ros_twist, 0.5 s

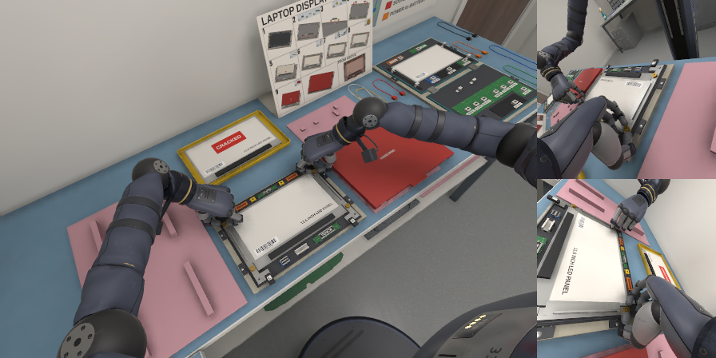R 544 -158 0, 3 4 -100, 53 85 5, 6, tips 16 31 107, 18 59 107, 7 45 62, -10 43 56, -22 42 51. L 553 119 2, -4 -4 -100, 59 81 -6, 5, tips 18 -33 107, 18 -60 108, 6 -45 63, -10 -43 56, -22 -42 51. Base. Camera 216 184 634, 50 -30 -82, -58 -82 -5

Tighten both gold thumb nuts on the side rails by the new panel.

right_twist: {linear: {x: -0.001, y: 0.006, z: 0.003}, angular: {x: 0.02, y: 0.00, z: 1.70}}
right_gripper: {position: 0.005}
right_thumb: {thumb_x: 0.002, thumb_y: 0.003, thumb_z: 0.000}
right_index: {index_x: -0.001, index_y: 0.003, index_z: 0.000}
right_middle: {middle_x: 0.000, middle_y: -0.003, middle_z: 0.019}
right_ring: {ring_x: 0.000, ring_y: -0.005, ring_z: 0.016}
right_little: {little_x: -0.001, little_y: -0.002, little_z: 0.011}
left_twist: {linear: {x: 0.003, y: 0.006, z: 0.001}, angular: {x: 0.01, y: 0.00, z: 1.70}}
left_gripper: {position: 0.005}
left_thumb: {thumb_x: 0.000, thumb_y: 0.000, thumb_z: 0.000}
left_index: {index_x: 0.000, index_y: -0.003, index_z: 0.001}
left_middle: {middle_x: 0.000, middle_y: 0.002, middle_z: 0.021}
left_ring: {ring_x: 0.000, ring_y: 0.008, ring_z: 0.016}
left_little: {little_x: 0.000, little_y: 0.004, little_z: 0.012}
cmd_vel: {linear: {x: 0.000, y: 0.000}, angular: {z: -0.002}}
